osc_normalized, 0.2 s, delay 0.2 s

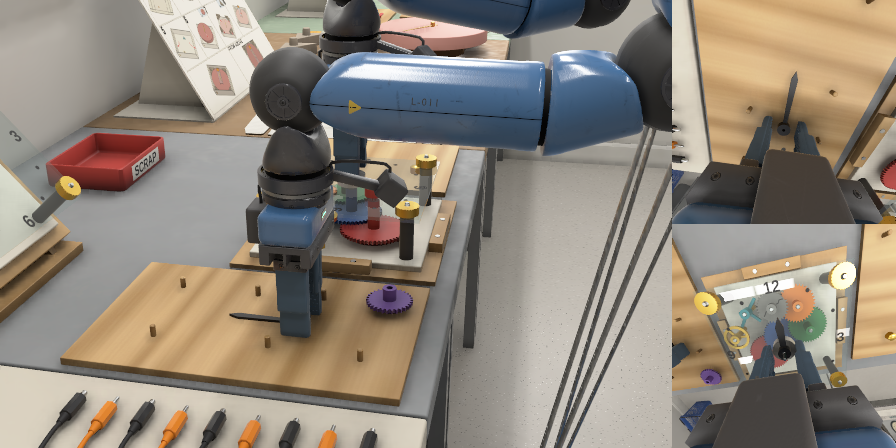R 407 -1 94, 0 0 -100, 0 -100 0, 32. L 407 234 21, 0 0 -100, 0 -100 0, 34. Base. Camera 205 939 440, 21 -89 -40, -97 -22 -1

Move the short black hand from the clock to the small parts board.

[-0.004, 0.002, 0.017, 0.000, 0.000, 0.000, 1.00, 0.000, 0.000, 0.000, 0.000, 0.000, 0.000, 0.28, 0.000, 0.000, 0.000]
